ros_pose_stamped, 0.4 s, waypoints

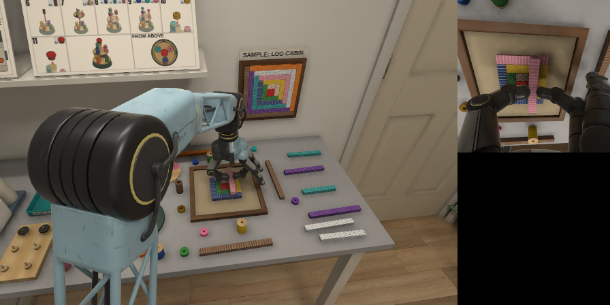R 717 -17 46, 2 -5 -100, 37 -93 6, 10, tips 0 -19 158, 30 106 171, 0 15 160, -30 98 175. Camera 92 -165 679, 75 19 -63, 25 -97 1
pose: {position: {x: 0.7170, y: -0.0174, z: 0.0459}, orientation: {x: 0.982, y: 0.188, z: 0.007, w: 0.029}}
gripper: {position: 0.0098}
thumb: {thumb_x: 0.0000, thumb_y: -0.0185, thumb_z: 0.1581}
index: {index_x: 0.0303, index_y: 0.1058, index_z: 0.1712}
middle: {middle_x: 0.0000, middle_y: 0.0146, middle_z: 0.1601}
ring: {ring_x: -0.0303, ring_y: 0.0982, ring_z: 0.1749}

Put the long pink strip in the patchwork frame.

pose: {position: {x: 0.7328, y: -0.0546, z: 0.0462}, orientation: {x: 0.982, y: 0.187, z: 0.006, w: 0.029}}
gripper: {position: 0.0000}
thumb: {thumb_x: 0.0000, thumb_y: -0.0160, thumb_z: 0.1565}
index: {index_x: 0.0303, index_y: 0.1058, index_z: 0.1710}
middle: {middle_x: 0.0000, middle_y: 0.0111, middle_z: 0.1587}
ring: {ring_x: -0.0303, ring_y: 0.1053, ring_z: 0.1708}
